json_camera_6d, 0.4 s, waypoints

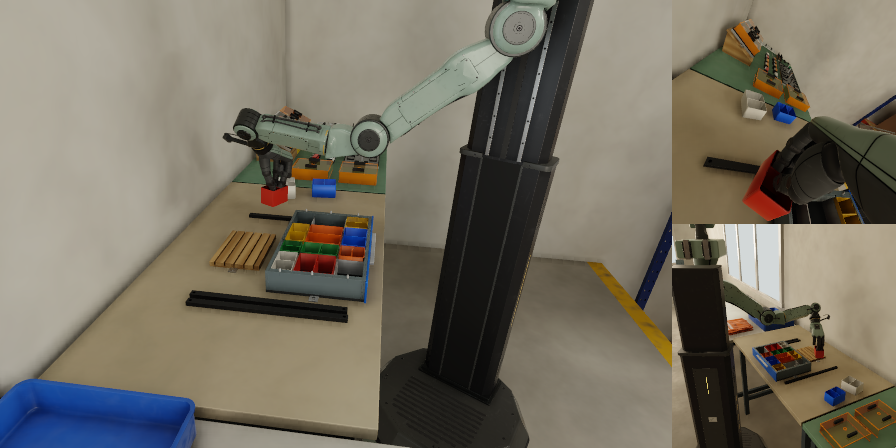R -199 -125 1397, -2 89 46, 52 -38 76, 0, tips 19 47 148, 31 64 150, 8 64 150, -13 51 68. Base. Camera 653, 4 -90 -43
{"arm": {"position": [-0.199, -0.125, 1.397], "rotation": [-0.852, -0.258, 0.456, 0.523, -0.385, 0.760], "gripper": 0.000, "thumb": [0.019, 0.047, 0.148], "index": [0.031, 0.064, 0.150], "middle": [0.008, 0.064, 0.150], "ring": [-0.013, 0.051, 0.068]}, "base": [0.000, 0.000, 0.000]}

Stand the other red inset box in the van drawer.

{"arm": {"position": [-0.159, -0.102, 1.357], "rotation": [-0.933, -0.182, 0.310, 0.360, -0.440, 0.823], "gripper": 0.000, "thumb": [0.021, 0.062, 0.143], "index": [0.030, 0.058, 0.148], "middle": [0.007, 0.057, 0.146], "ring": [-0.013, 0.051, 0.068]}, "base": [0.000, 0.000, 0.000]}
